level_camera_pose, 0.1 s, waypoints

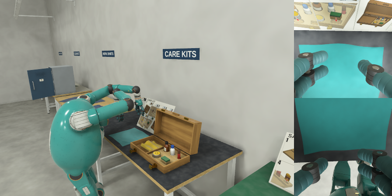R -266 589 1652, 0 100 0, 56 0 -83, 40, tips 0 -30 145, 12 28 146, -12 28 146. L -79 592 1774, 14 99 9, 55 0 -83, 40, tips 0 29 145, 12 -28 146, -12 -28 147. Base. Camera 775, -1 24 97, 100 4 0
R433647663500600500556500417040t500500500i500500500m500500500 L480648693514599509555500417040t500500500i500500500m500500500 B500500500

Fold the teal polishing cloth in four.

R431672661500600500556500417041i500501500m500501500 L478673691503600503555501417041m500500499
